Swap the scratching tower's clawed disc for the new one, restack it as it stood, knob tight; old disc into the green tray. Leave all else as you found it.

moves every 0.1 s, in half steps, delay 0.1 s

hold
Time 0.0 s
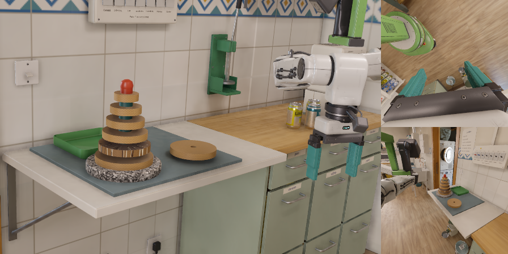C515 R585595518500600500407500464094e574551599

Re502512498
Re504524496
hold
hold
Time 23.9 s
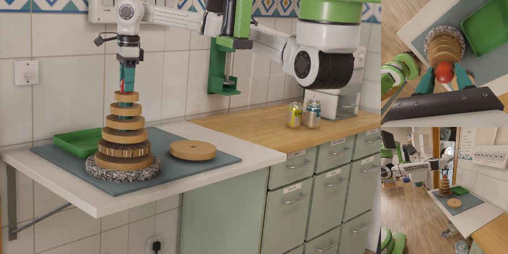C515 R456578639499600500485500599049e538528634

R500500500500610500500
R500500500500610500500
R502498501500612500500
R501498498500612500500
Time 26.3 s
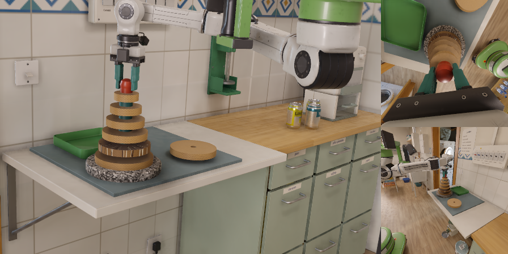C515 R456578639500600500598500481040e538527633

R500500500500388500500
R500500500500388500500
R500500500500390500500
R500500500500390500500
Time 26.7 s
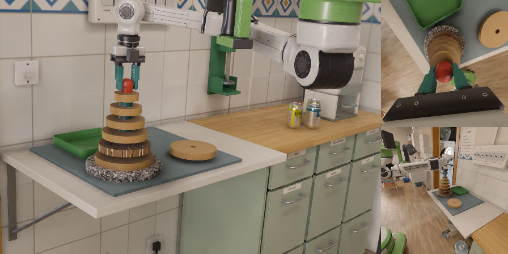C515 R456578639500600500575500566040e538527634

R498500499502388501500
R498500499502388501500
R498500499500388500500
R498500499502388501500
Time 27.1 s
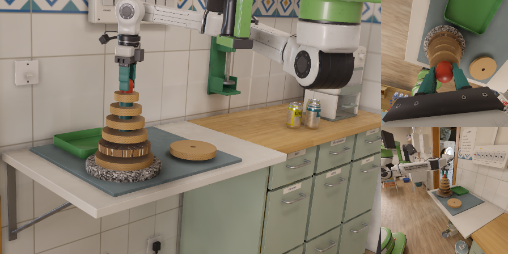C515 R456578639500600500505500600040e538527634

R498500499502388501500
R498498499502388501500
R498498499502388501500e500506500
R499498498502388501500
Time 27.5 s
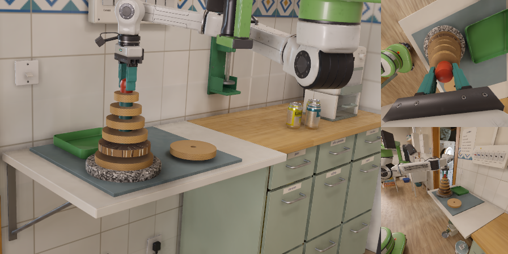C515 R456578639500600500438500579040e538527634

R499498498502388501500
R499498498502388501500
R499498498502388501500
R499498498500388500500
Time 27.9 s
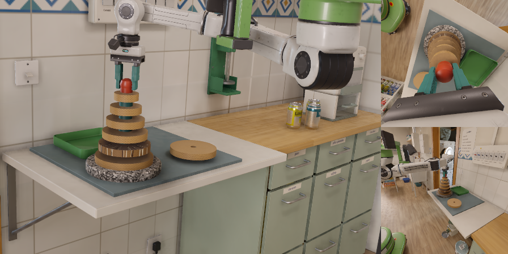C515 R456578639500600500400500499040e538528634

R499498498500388500500
R499498498500388500510
R501498498500388500509
R501498498500396500500
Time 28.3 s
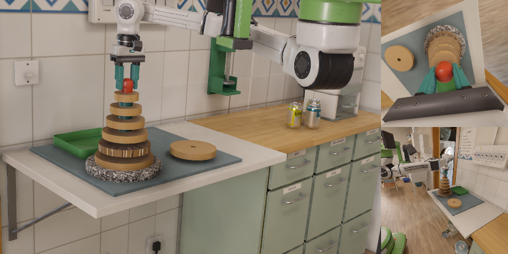C515 R456578639500600500432500427040e538528634

R501498498500434500500
R501498498500474500500
hold
hold
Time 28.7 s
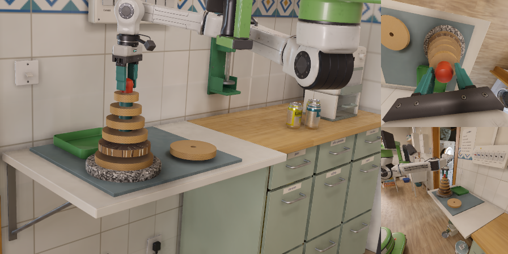C515 R456578639500600500457500410049e538528634

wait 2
R500500500500546500500
R500500500500590500500
R500500500500610500500
R501500498500610500500
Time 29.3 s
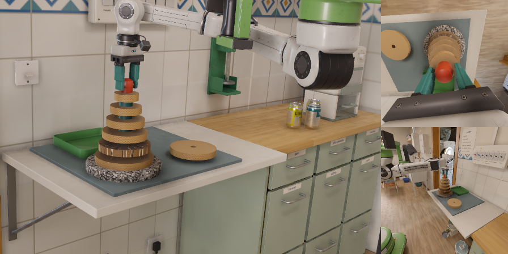C515 R456578639500600500431500428049e538528633

R501498498500612500500e502506501
R500498500499612502500
R500500500499612502500
R502500501500610500500
